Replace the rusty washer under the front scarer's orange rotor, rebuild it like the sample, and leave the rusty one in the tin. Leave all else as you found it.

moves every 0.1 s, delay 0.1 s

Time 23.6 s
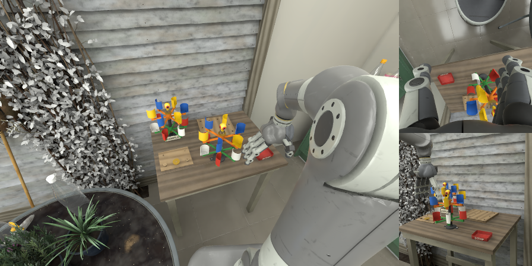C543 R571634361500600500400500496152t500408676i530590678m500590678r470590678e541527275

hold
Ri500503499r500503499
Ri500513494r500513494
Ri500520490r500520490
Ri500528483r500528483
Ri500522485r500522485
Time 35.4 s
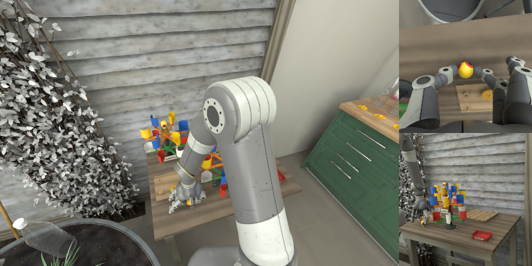C543 R488700342500600500401500485033t500471676i530597676m500527678r470597676e516542310

Rt500496500m500502500
Rt500494500i500508496m500506500r500508496
Rt500494500i500516491m500506500r500516491
R501498500t500497500i500520487m500504500r500520487
R501492500500501500500i500516488r500516488
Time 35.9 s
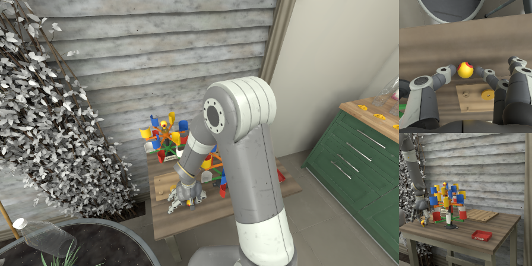C543 R488700342500600500401500485044t500465676i530605672m500533678r470605672e516542310

R500483500i500510492r500510492
R500472500i500508493r500508493
R500463499i500508493r500508493
R500453500i500505496r500505496
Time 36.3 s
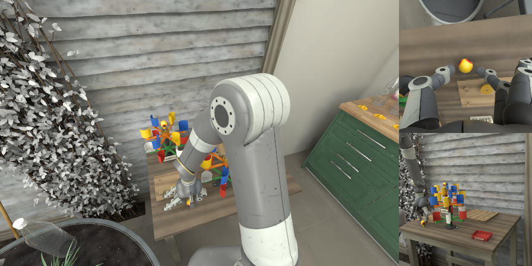C543 R488693342500600500401500486046t500464676i530618663m500534678r470618662e520538304

R500445500i500503497r500503497
R500441500i500505496r500505496
R500440500
R500441500
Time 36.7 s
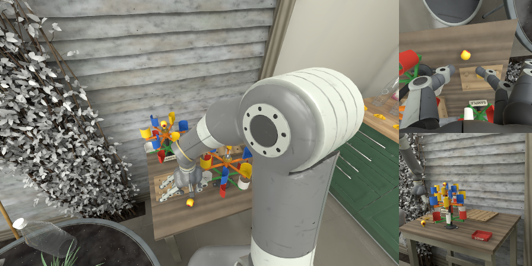C543 R488669342499600501401500486046t500464676i530622659m500534678r470622659e528529285

R499443500
R499451500
R500460500
R500471501
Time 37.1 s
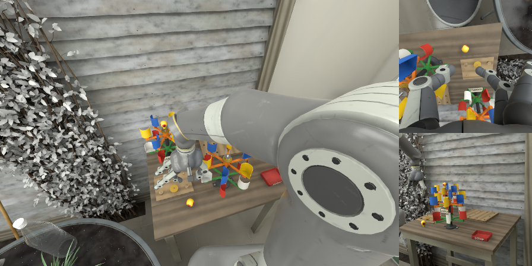C543 R488645342499600501401499486046t500464676i530624657m500534678r470624657e532526268

R500481501
R500490501
hold
hold
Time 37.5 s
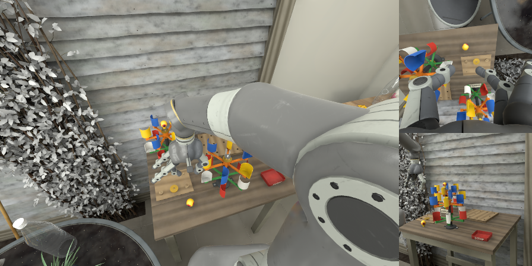C543 R488635342500600500401500486046t500464676i530624657m500534678r470624657e533525264

hold
Rt500499500m500501500
Rt500492503i500496504m500508503r500496504
Rt500473505i500485511m500526504r500485511
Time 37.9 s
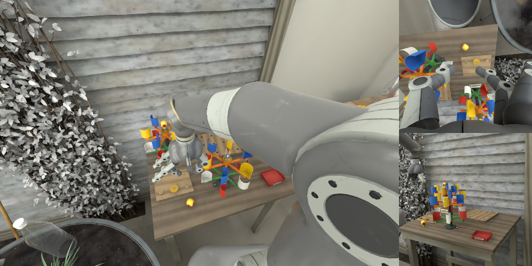C543 R488635342500600500401500486047t500464676i530624657m500534678r470624657e533525264

Rt500456503i500476516m500544502r500476516
Rt500452498i500474516m500545498r500474516
Rt500467495i500480510m500528496r500480510
Rt500482495i500488506m500516496r500488506
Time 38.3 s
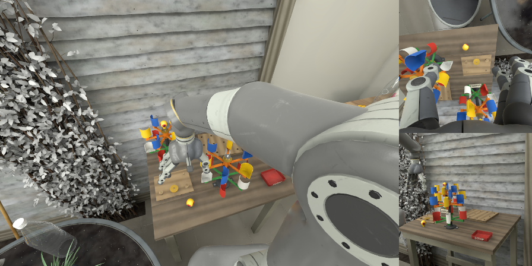C543 R488635342500600500401500486138t500419680i530599674m500581681r470599674e533525264

Rt500491496
Rt500496498i500498501r500498501
R501500501500502500500t500501499i500495500m500497499r500495500
R506500505500514500500t500511500i500487500m500488500r500487500
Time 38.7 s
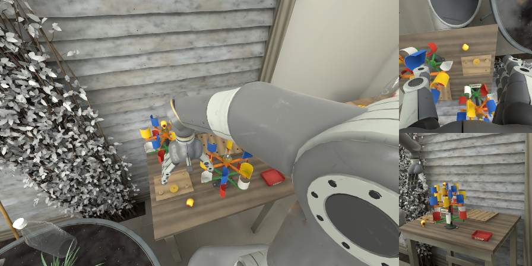C543 R488635342500600500401500486152t500409676i530591678m500590678r470591678e533525264

R513499509500528500500t500512500
R519498513500539500500t500510499i500489499m500489499r500489499
R522497516500547500500t500507499i500489499m500489499r500489499
R522496516500551500500t500506500i500489500m500489500r500488500
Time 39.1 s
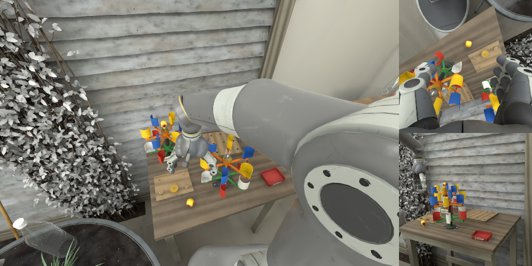C543 R494635347500600500406500534131t500421676i530575678m500575678r470575678e533526265

R521496515500552500500t500506500i500488500m500488500r500488500
R521496514500551500500t500507499i500487500m500487500r500487500
R520496515500551500500t500508499i500488500m500488500r500488500
R520497515500551500500t500509500i500488500m500488500r500487500
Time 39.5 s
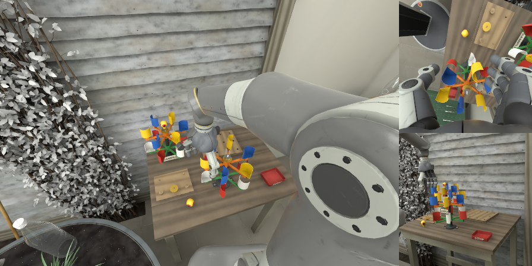C543 R504633354500600500459500591108t500428676i530560678m500560678r470560678e534526267

R519497514500551499500t500509500i500488500m500488500r500487500
R519497514500551499500t500510500i500488500m500488500r500488500
R519497513500551500500t500511500i500488500m500488500r500488500
R518498513501551500500t500512500i500488500m500488500r500488500
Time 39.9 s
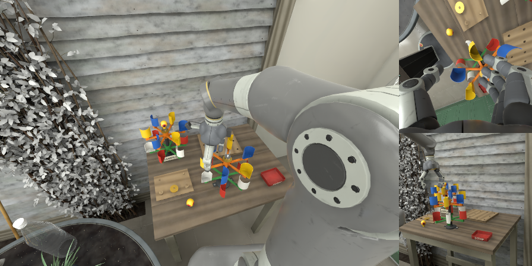C543 R513632360500600499537501593084t500438676i530546678m500546678r470545678e535526271

R518499513501551500500t500511500i500488500m500488500r500488500
R517499512500551500500t500512500i500489500m500489500r500490500
R517500512500551500500t500512500i500495500m500495500r500495500
R516502512500551499500t500512500i500496500m500496500r500497500
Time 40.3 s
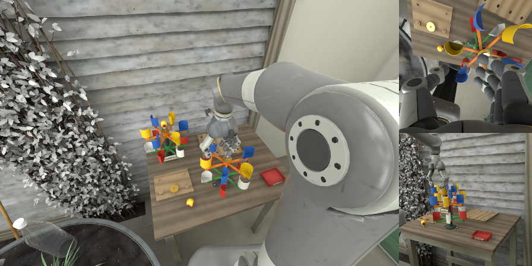C543 R521631366499600500592501538058t500451676i530533678m500533678r470532678e535526274

R515502511500551499500t500512500
R514503511500551500500t500504500i500499500m500499500r500499500
R514506510500551500500t500507498i500495499m500495499r500495499
R513508509501550499500t500504500i500499500m500499500r500499500
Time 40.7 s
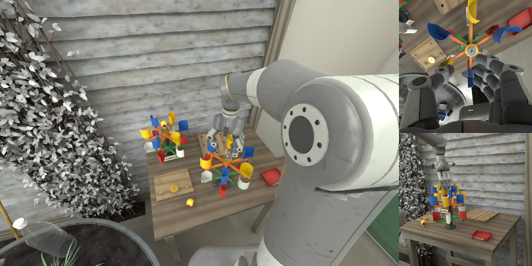C543 R528632371500600499592500461045t500462676i530530678m500530678r470530678e536527279

R511510508501549499500t500505500
R508513506500548500500t500501500m500501500
R507517505500547500500t500510498i500496499m500496499r500496499
R505523503500535500500t500501500i500501500m500501500r500501500
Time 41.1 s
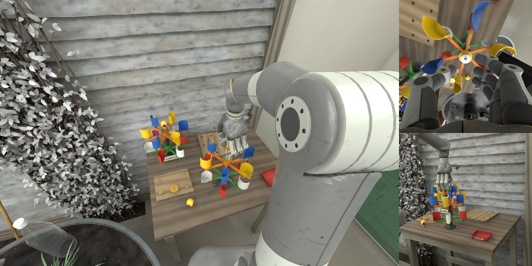C543 R532637374500600500548500412040t500466676i530529678m500529678r470529678e536528283

R502529501501519500500t500501501
R500527500501508500500t500498501
R500520500
R500512499
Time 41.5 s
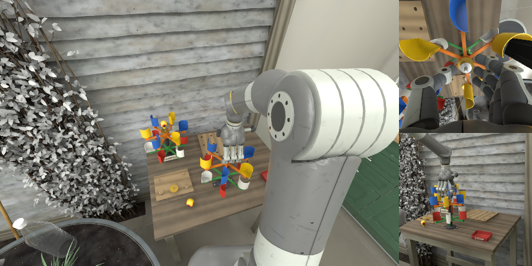C543 R533649374500600500514500401038t500468676i530529678m500529678r470529678e535530289

hold
hold
hold
hold
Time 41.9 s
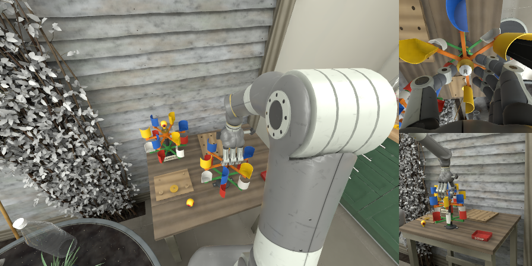C543 R533651374500600500514500401038t500468676i530530678m500530678r470530678e535530290

R500500502t500506500i500495500m500495500r500495500
R500500503500499500500t500512500i500489500m500489500r500489500
Ri500489500m500489500r500489500
R501500501500499500500t500502499i500501500m500500499r500501500
Rt500509495i500499498m500495497r500499498
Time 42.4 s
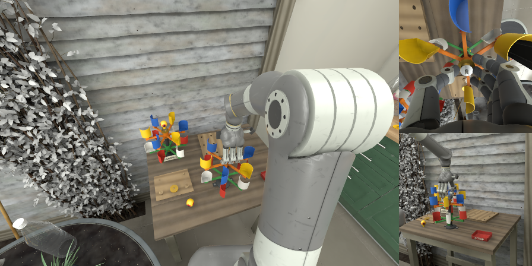C543 R533651375500600500515500401026t500476676i530521678m500525679r470521678e535530291

R500500501500499500500t500520490i500494496m500488495r500494496
R500500500500498500500t500525487i500488495m500483494r500488495
R500499500500495500500t500523489
R500499499500479500500t500524489i500491498m500478494r500491498
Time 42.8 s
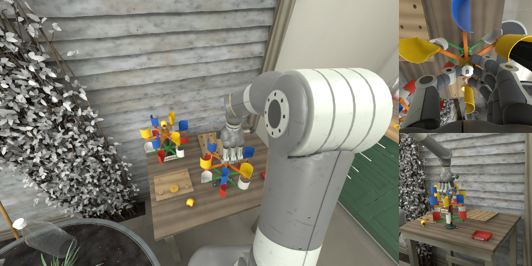C543 R533651375500600500517500401023t500480673i530516674m500527678r470516674e535531291

R500499498500460500500m500476493
R500499497500452500500
R498499496500451500500t500524489i500497500m500474492r500497500
R498499495501450500500t500523490m500475492
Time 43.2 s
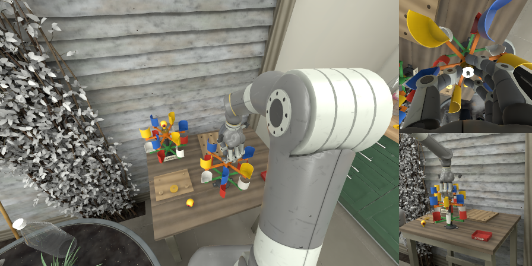C543 R533651376500600500561500421021t500482673i530508672m500527678r470508672e536531291

R501500496500450500500t500521491i500499500r500499500
R502500496500450500500t500518493i500501501r500501501
R503500497500451500500t500516493i500503501m500476492r500503501
R503500497500451500500t500514495i500503502m500477493r500504502
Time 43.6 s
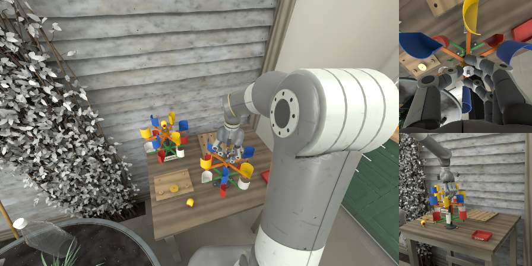C543 R532651375500600500599500485021t500483673i530506673m500528679r470506673e538530290

R503500498500451500500t500513495i500504501m500479493
R504500499500451500500t500512495i500503501r500503501
R504500499500451500500t500512496m500480494
R504500500500451500500t500511496i500502501m500481494r500502501
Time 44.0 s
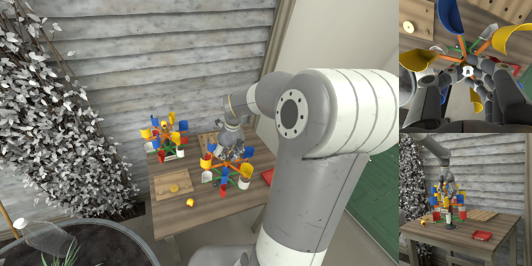C543 R532651374500600500583500556022t500482674i530510674m500527679r470510674e539530290

R504500500500451500500
R503501500500451500500
R503501501500451500500
R503500502500451500500t500511496m500482494r500501500
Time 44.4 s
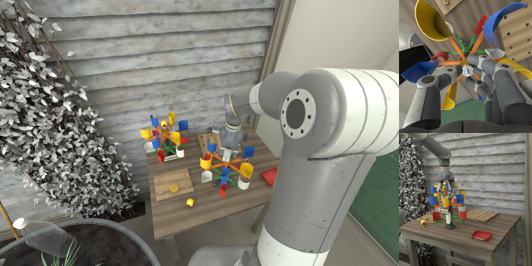C543 R533651373500600500523500597022t500481675i530512675m500526679r470512675e541530290

R503500502500451500500i500501500
R502501502501451500500t500510496
R502501503501451500500
R501500503500451500500t500511496
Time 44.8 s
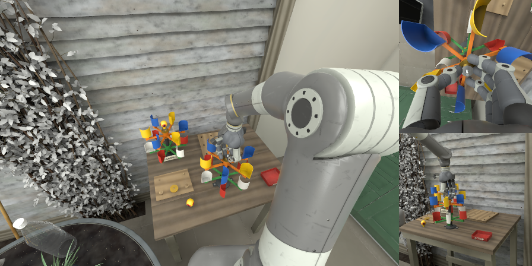C543 R533651373500600500450500587022t500481675i530512675m500526679r470512675e543530290

R501500503500451500500e508501502
R500501503501451500500t500513496i500498500m500481494r500498500
R500501503501451500500
R499500503500451500500
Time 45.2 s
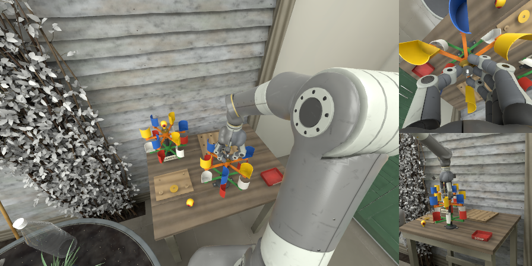C543 R534651374500600500405500530022t500481675i530512675m500526679r470512675e545531290

R499501503500450500500
R498501502500449500500t500510496i500501500m500481494r500501500
R497501502500449500500t500508497i500502500m500484495r500502500
R497501502499449500500t500507498i500503501r500503501
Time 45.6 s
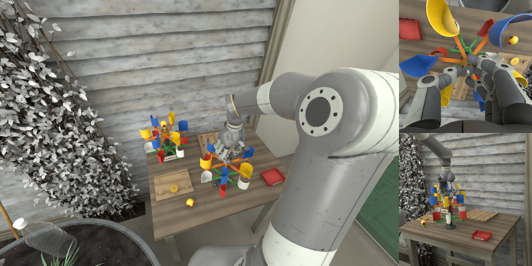C543 R534651375500600500410501456022t500482675i530511675m500527679r470511675e547531291

R497501501499448500500t500507498m500483494
R497501500500454501500m500482494
R498501500500473501500t500508497
hold
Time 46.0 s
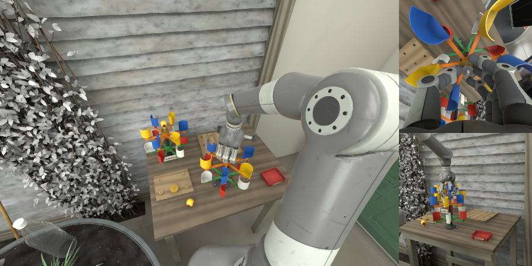C543 R534651375500600500465500406022t500481675i530513676m500527679r470513676e550532291

hold
R498501499t500507498m500483495
R497501497t500503499m500492498
R496502496t500499500m500501500
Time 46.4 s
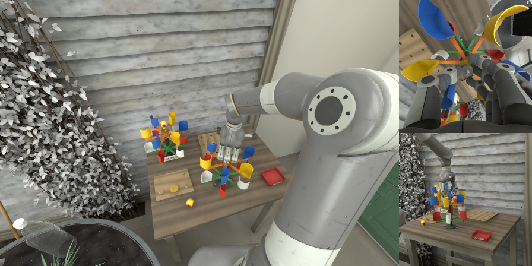C543 R533651375500600500472500404022t500481675i530513676m500526679r470513676e551532292

R497502496499501500500t500499500i500502500m500502500r500502500
R497502497499505500500t500499500i500503500m500504500r500503500
R498501498500522500500t500498499i500505500m500505500r500505500
R499501498500541500500t500495500i500509501r500509501
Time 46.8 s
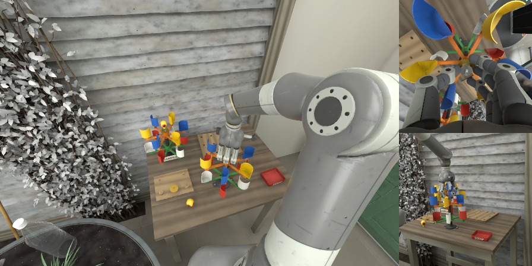C543 R533651375500600500464500407029t500477676i530515676m500529679r470515676e550532291

R499501498500549500500t500494500i500509501m500500499r500509501
R500500498500550500500t500495500i500507501m500497499r500507501
R501500499500549500500t500496500i500505501r500505501
R500500500500548500500t500499500m500497500
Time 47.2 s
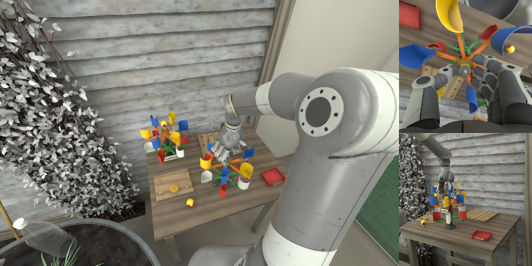C543 R533651374500600500415500447035t500471676i530524677m500530679r470524677e547531290

R500500500500549500500i500502501m500498500
R500499500500549500500
R500499499500548500500t500501500
R500500500500548500500
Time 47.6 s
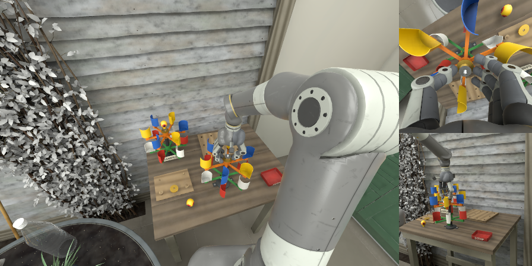C543 R533651374500600500404500529034t500470676i530527678m500527678r470527678e545531290

R500501500500549500500
R500500500500549500500
R499500499500548500500
R500500500500548500500e499500499
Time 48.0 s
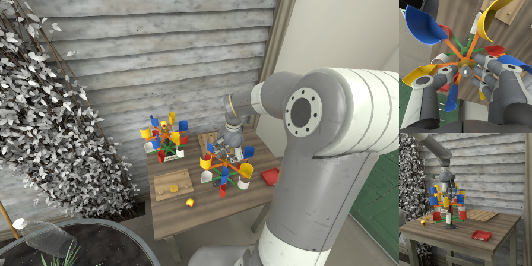C543 R533651374500600500442500581033t500470676i530527678m500527678r470527678e542531290

R500500500501548500500
R500500500501549500500
R499499500500549500500
R500500500500548500500
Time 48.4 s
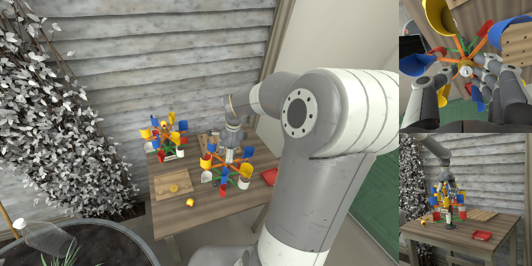C543 R533651374500600500523500597033t500470676i530527678m500527678r470527678e541530290

R500500500500548500500
R500500500500549500500
R500500500500549500500
R500500500500548500500
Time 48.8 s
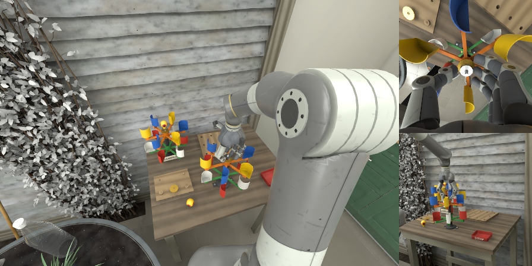C543 R533651374500600500583500556033t500470676i530527678m500527678r470527678e539530290

R500499500501548500500
R500499500501548500500
R500500500500549500500
R500501500500549500500
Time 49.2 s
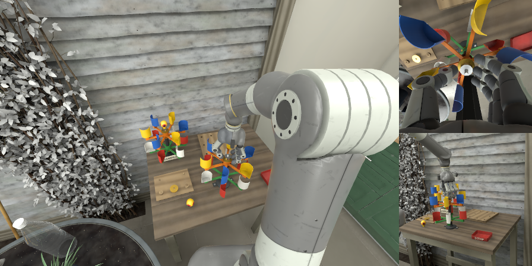C543 R533651374500600500599500484033t500470676i530527678m500527678r470527678e537530290

R500500501500548500500
R500499500500548500500
R500500500500538500500
R500500500500517500500
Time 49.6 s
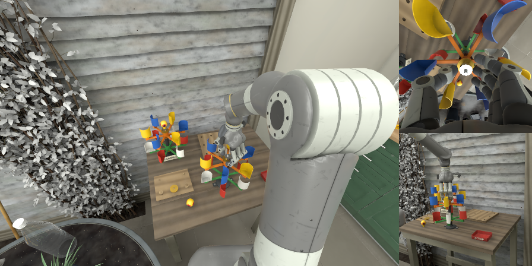C543 R533651374500600500563500422033t500470676i530527678m500527678r470527678e536530290

R500500500
R500500500500500500500
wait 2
R501500501t500504500i500495500m500494499r500496500
R501499501500499500500
R501499501t500504500i500495500m500495500r500496500
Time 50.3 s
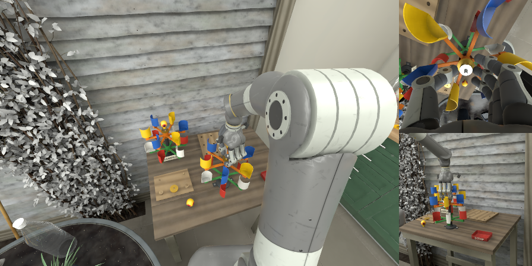C543 R533651374500600500556500417032t500471676i530526678m500526678r470526678e535530290

R501499501500499500500t500499500i500500499m500499500r500501500
R500500501500498500500t500504499i500499499m500497499r500499500
R500500500500495500500t500509497i500496499m500494498r500496499
R500500500500479500500t500514495i500493498m500491497r500493498
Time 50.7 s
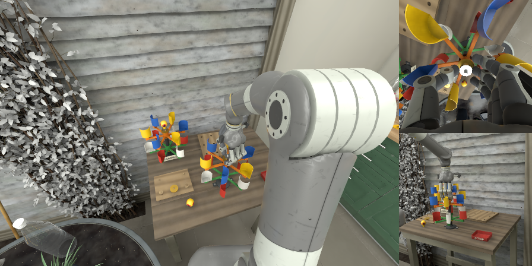C543 R533651375500600500558500418027t500474675i530523677m500524679r470524678e535530290

R500500500500461500500t500511496i500495498m500492497r500495498
R500500500500453500500i500497499
R501499499500452500500m500490497
R501499499500451500500t500511496i500498500m500489497r500498500
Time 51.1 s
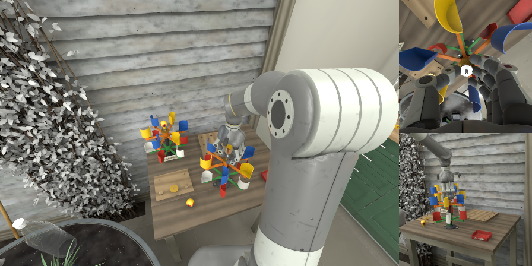C543 R533651375500600500590500456023t500478674i530517676m500525678r470518676e536530290

R501499500500452500500e508499499
R501499500500452500500t500512496i500497500m500488497r500497500
R501499500500452500500
R501499500500452501500t500511497i500499500r500499500
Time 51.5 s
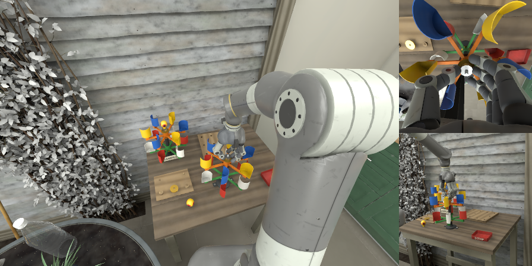C543 R533651374500600500596500529023t500478674i530515676m500524678r470516676e539530290

R501499501500452501500t500509497i500501500m500489497r500501500
R501500501500451500500t500507498i500502501m500491498r500502501
R501500501500451500500t500505498i500503501m500492498r500503501
R501500501500452500500t500504499i500503501m500493498r500503501
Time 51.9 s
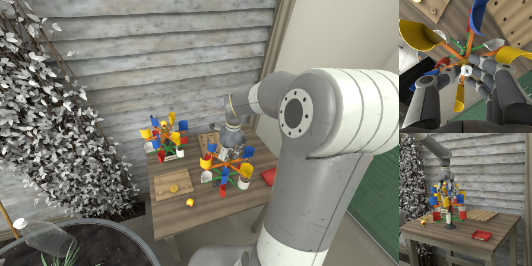C543 R533651374500600500550500587023t500478675i530515676m500524678r470516676e540530290

R500500501500452500500t500504499
R500500501500452500500t500504499i500502501
R500500501500452500500
R500500501500451500500
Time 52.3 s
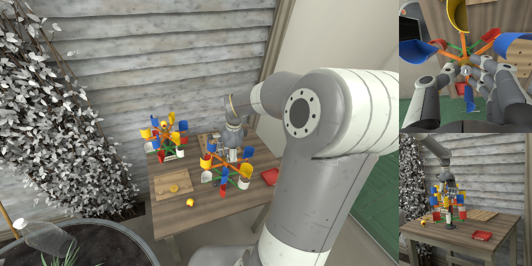C543 R533651374500600500478500598024t500477675i530517677m500524678r470518677e542530290

R500500501499451500500
R500500500499452500500
R500500500500452500500
R500500500500452500500
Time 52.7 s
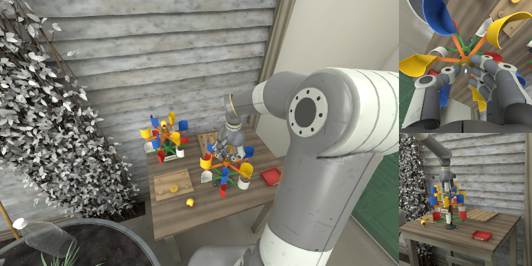C543 R533651374500600500417500556024t500476675i530518677m500524678r470518677e544531290

R500500500500452500500
R500500501500451500500
R499500500500450500500e510502502
R499500500499450500500
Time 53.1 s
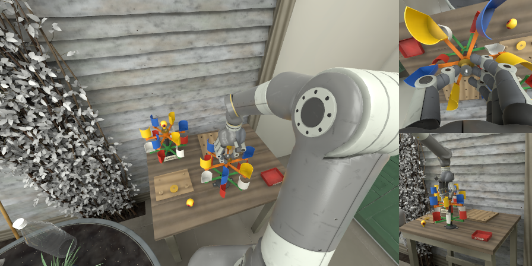C543 R533651374500600500400500494024t500476675i530518677m500524678r470518677e546531290

R500500500499450500500
R500500500500449500500
R499500500500449500500
R500500500500462500500
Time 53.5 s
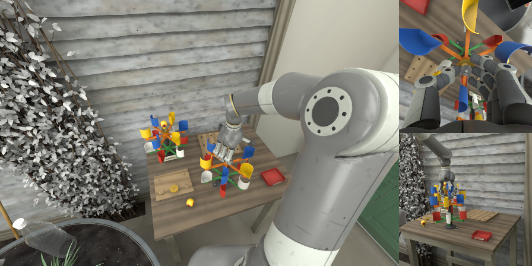C543 R533651375500600500441500419024t500476675i530518677m500524678r470518677e550531291

R500500500500483500500
R500500500500496500500
hold
hold
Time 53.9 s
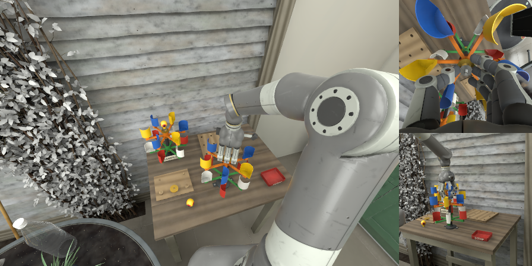C543 R533651375500600500473500404024t500476675i530518677m500524678r470518677e551532291

R500500499t500503499m500496499
R500500499500504500500t500499500m500499500
R500500499500523500500t500498500i500502500m500502500r500502500
R500500499500542500500t500497500i500503500m500503500r500503500
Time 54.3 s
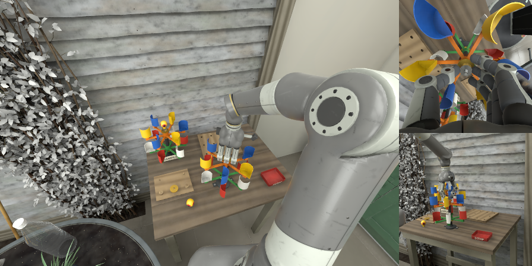C543 R533651374500600500470500405025t500476676i530518677m500524678r470518677e551532291

R500500500500549500500t500496500i500505500m500505500r500505500
R500500500500549500500m500502500
R500500500500549500500m500501500
R501500500500548500500i500504501r500503501
